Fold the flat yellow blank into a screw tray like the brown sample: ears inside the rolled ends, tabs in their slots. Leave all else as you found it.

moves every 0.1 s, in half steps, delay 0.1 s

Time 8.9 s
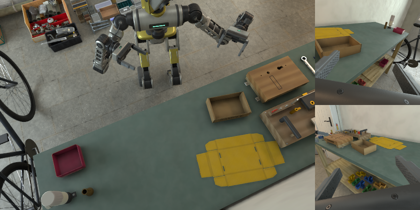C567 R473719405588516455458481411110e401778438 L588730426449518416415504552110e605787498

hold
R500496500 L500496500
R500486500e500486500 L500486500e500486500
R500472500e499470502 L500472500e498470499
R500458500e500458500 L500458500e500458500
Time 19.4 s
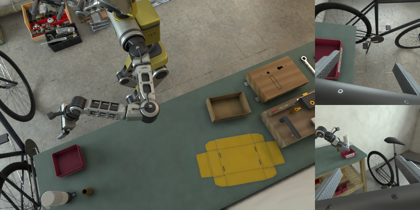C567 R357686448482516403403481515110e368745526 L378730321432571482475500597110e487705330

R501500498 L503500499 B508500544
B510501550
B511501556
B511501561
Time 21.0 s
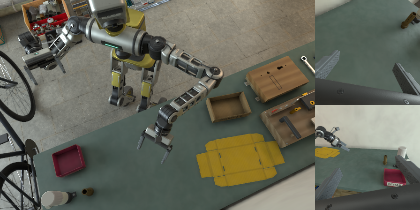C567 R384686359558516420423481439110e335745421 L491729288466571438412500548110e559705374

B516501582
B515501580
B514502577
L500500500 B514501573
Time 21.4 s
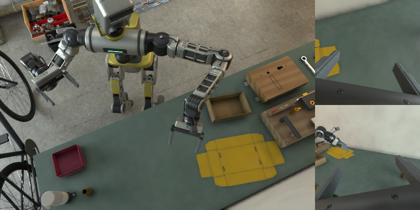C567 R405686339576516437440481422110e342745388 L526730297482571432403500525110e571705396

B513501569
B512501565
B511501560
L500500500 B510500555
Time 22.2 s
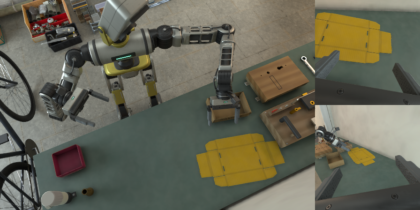C567 R443686322593516468471481406110e367745345 L571730324507571430401500490110e578705433

R497500501 B504500523
B503500516
R497500501 L498500499 B502500508
hold
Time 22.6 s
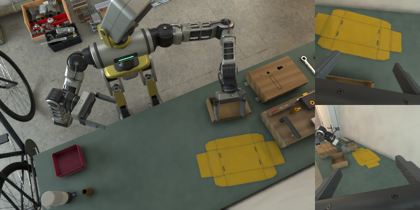C567 R451686320595516474478481404110e374745338 L578730331512571430401500483110e578705440

hold
hold
hold
hold
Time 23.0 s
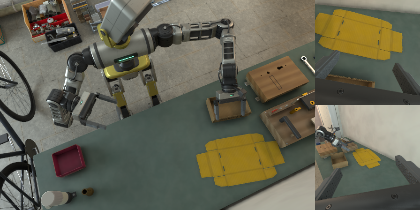C567 R451686320595516475478481404110e374745337 L579730331512571430402500482110e578705440

L510502482504500501488
L520504462508500502465
L530512438512500502500
L538520426513500500495
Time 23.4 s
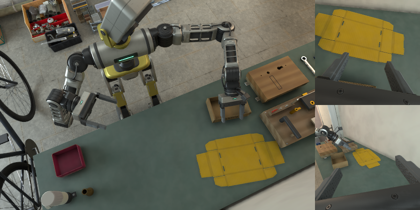C567 R451686320595516475478481404110e374745337 L581730326511573433402499483075e578705435

L538532426512500502500
L533542435512500502500
L530556445510500501500
L526568452508500501500
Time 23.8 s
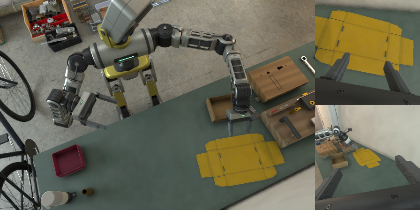C567 R451686320595516475478481404110e374745337 L589737311510579440401500483070e577706417

L523582461
L516588469503500499500
L510578482502500501500
L505558491
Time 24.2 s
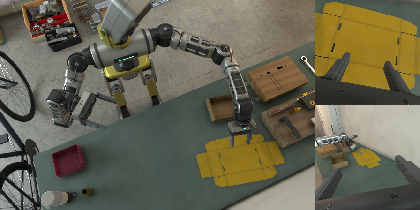C567 R451686320595516475478481404110e374745337 L593755304510582443401500483070e574711406

L503530499
hold
hold
L500518500501500498500
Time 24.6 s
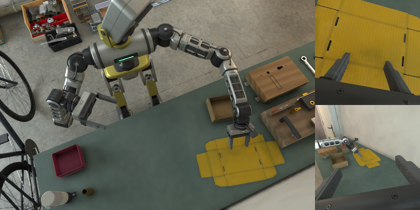C567 R451686320595516475478481404110e374745337 L593760303509582443401500483070e573714405

L500536500
L500536500
L500522500
L493510502
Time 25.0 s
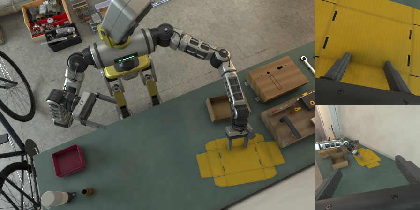C567 R451686320595516475478481404110e374745337 L594766303510582443401500483070e572716404

L486506504
L476506503502498501500e503492503
L468506502
L457506503
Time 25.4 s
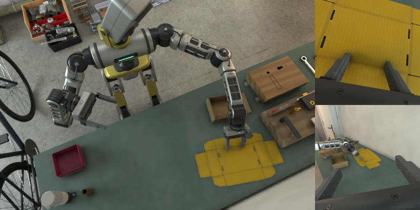C567 R451686320595516475478481404110e374745337 L590766303510582443402500482070e573716405

L451506503
L448506504502498501500
L448506504
L450506505502498501500
